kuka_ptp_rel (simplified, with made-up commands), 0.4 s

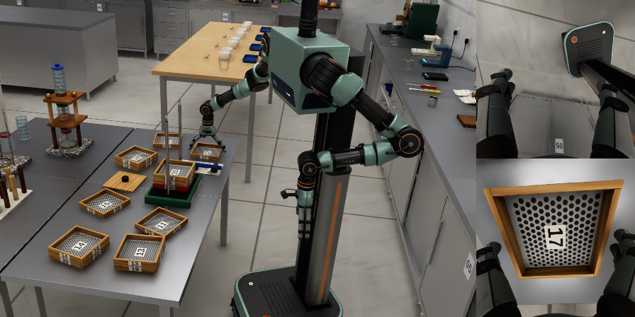R joints -10 46 51 59 -56 -8, 256 -630 26, 0 0 -100, 91 -42 0, 126, tips 0 -91 135, 12 90 136, -12 90 136. L joints -59 23 137 12 -77 92, 123 280 163, 0 0 -100, -27 -96 0, 126, tips 0 75 145, 12 -74 147, -12 -74 147. Torso joints 846. Base. Camera 745 1489 1085, -27 -85 -45, -96 28 4

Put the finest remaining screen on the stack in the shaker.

R: PTP_REL {A1 -14.39, A2 7.78, A3 20.65, A4 3.31, A5 0.11, A6 17.26}
L: PTP_REL {A1 0.08, A2 0.09, A3 -0.01, A4 0.09, A5 -0.06, A6 0.06}
